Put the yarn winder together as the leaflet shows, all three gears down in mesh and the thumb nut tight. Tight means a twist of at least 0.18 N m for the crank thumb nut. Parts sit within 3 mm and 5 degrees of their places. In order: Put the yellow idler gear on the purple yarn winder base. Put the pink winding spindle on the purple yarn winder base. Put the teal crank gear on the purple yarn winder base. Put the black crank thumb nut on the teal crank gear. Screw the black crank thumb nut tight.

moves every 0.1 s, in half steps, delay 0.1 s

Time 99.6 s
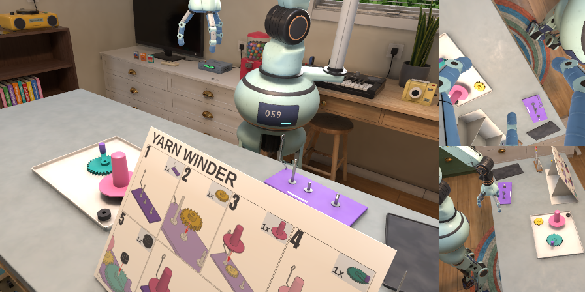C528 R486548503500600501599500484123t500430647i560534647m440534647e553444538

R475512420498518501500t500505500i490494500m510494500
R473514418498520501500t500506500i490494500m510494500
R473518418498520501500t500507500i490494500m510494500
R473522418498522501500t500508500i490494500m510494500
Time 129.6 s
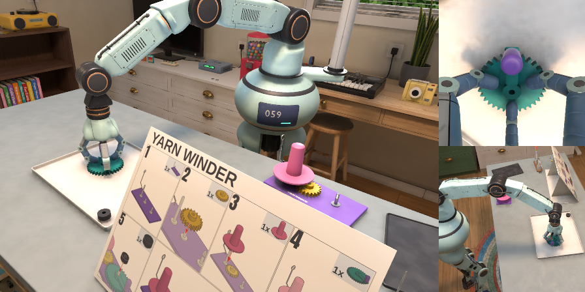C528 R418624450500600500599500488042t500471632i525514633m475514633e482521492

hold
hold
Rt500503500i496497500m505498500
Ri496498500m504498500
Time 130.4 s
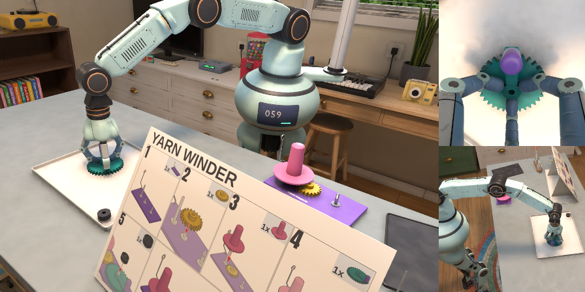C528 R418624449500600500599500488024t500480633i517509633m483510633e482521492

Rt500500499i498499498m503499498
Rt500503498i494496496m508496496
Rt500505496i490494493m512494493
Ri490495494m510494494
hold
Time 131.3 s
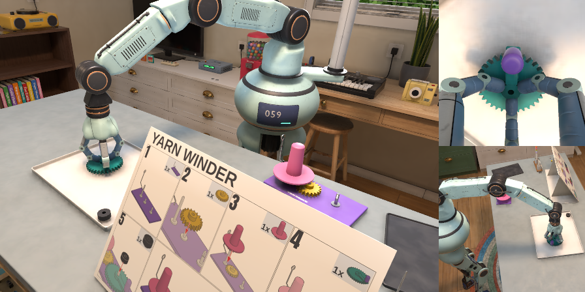C528 R418622449500600500599500487021t500480632i515509632m484509632e482520492

R546444487500522500500t500507496i491494494
R575446479500534500500
R594454473500542500500
R606460470501548498500
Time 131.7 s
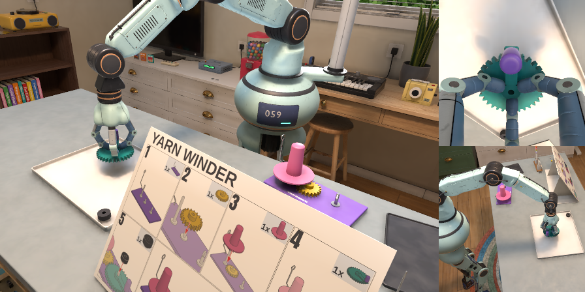C528 R430611446499600500594501467021t500481632i515508632m485509632e488505491

R612468468501552498500
R613476468499558498500
R612480468499560498500
R613482468499562498500i490495494m509493494
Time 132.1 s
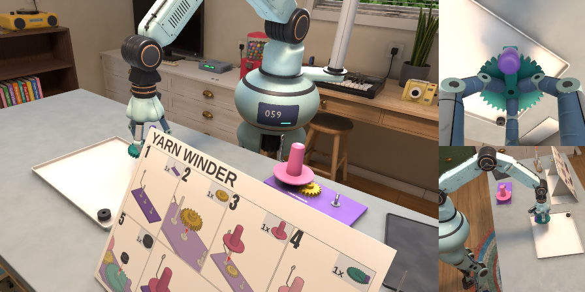C528 R455605439499600500573500431021t500481632i516508632m485510632e502489488

R612486468499562498500
R613488468501564498500
R613488468501566498500
R613490468499568498500
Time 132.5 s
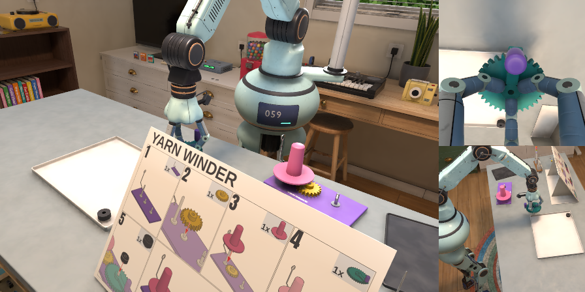C528 R480602432499600500533501406021t500481632i515509632m484508632e515481484

R612494468499568498500
R612496468499566498500
R615496467499566498500
R612498468499562498500m511496493
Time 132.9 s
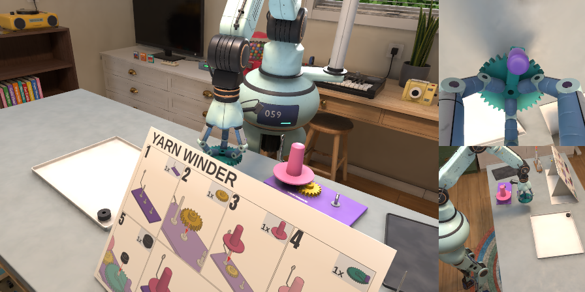C528 R504600425499600500482500402021t500481632i515509632m484508632e528476481

R613500468499562498500
R615502467499560498500
R613504468499558498500
R613510468499554498500
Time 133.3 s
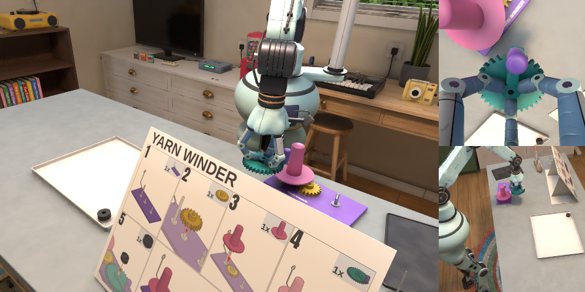C528 R529601418499600501441500419021t500481632i515509632m484508632e541476478

R612514468499550498500
R596518473499540498500
R585522476498534499500
R560524483498524499500
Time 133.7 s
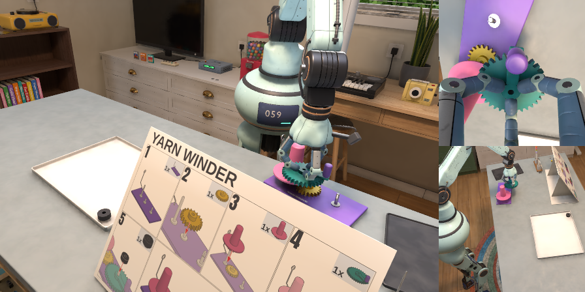C528 R552604411499600501417500444021t500481632i515509632m484508632e553479473

R533526491499514498500
R513516496499508498500
hold
hold
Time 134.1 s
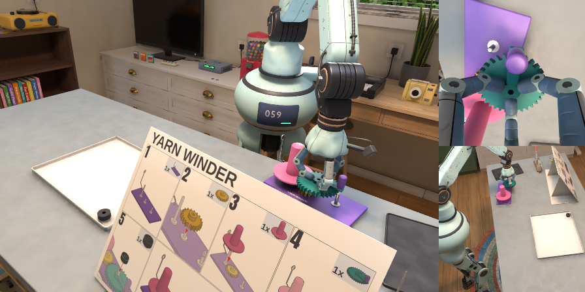C528 R559608409500600500412500453021t500481632i515509632m484508632e557484470

hold
R513500501500496500500
R530498502500494500500
R544500502502492499500
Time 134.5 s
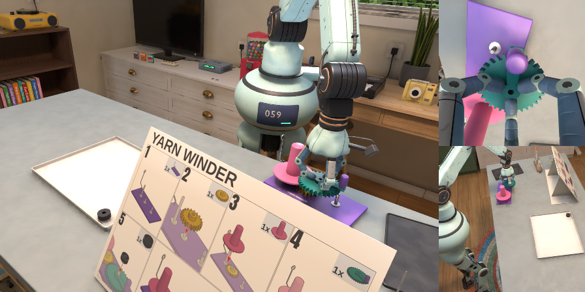C528 R561608410500600500412500452021t500481632i515509632m484508632e558483470

R551502504501488498500
R547514503501488498500
R538522502499490498500
R523524502499494498500
